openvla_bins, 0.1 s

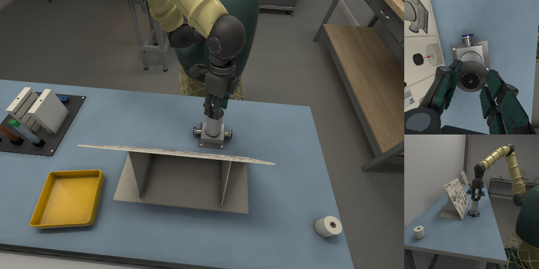R 44 -86 639, -3 55 83, 50 -71 50, 41. Base. Camera 1504, 3 -56 -83

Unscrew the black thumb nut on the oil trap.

128 128 128 128 128 128 31 128 128 128
